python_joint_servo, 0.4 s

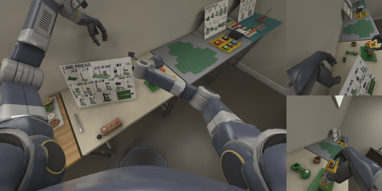R joints 7 58 -72 75 -9 -95 105, 638 -70 221, 49 -6 -87, 61 -69 39, 32, tips 15 15 125, 15 79 126, 6 44 74, -10 40 66, -22 39 60. L joints 33 87 -55 48 81 -83 -5, 662 231 366, -15 -19 -97, -93 36 8, 42, tips 15 -19 124, 24 -75 125, 6 -75 125, -10 -41 66, -22 -39 60. Torso joints 673. Base. Head 0 58. Camera 104 1 699, 53 0 -85, 0 -100 0
right.servo_j([0.119, 1.006, -1.259, 1.317, -0.158, -1.667, 1.837])
right.gripper.move(0.032)
right.move_thumb(0.015, 0.015, 0.125)
right.move_index(0.015, 0.079, 0.126)
right.move_middle(0.006, 0.044, 0.074)
right.move_ring(-0.010, 0.040, 0.066)
right.move_little(-0.022, 0.039, 0.060)
left.servo_j([0.569, 1.526, -0.964, 0.840, 1.408, -1.442, -0.084])
left.gripper.move(0.042)
left.move_thumb(0.015, -0.019, 0.124)
left.move_index(0.024, -0.075, 0.125)
left.move_middle(0.006, -0.075, 0.125)
left.move_ring(-0.010, -0.041, 0.066)
left.move_little(-0.022, -0.039, 0.060)
torso.move(0.673)
base.move(0.000, 0.000, 0.000)
head.move(0.001, 1.011)

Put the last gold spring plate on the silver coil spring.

right.gripper.move(0.022)
right.move_thumb(0.015, 0.021, 0.125)
right.move_index(0.015, 0.070, 0.126)
right.move_middle(0.006, 0.044, 0.075)
right.move_ring(-0.010, 0.040, 0.067)
right.move_little(-0.021, 0.039, 0.060)
left.move_little(-0.021, -0.039, 0.059)
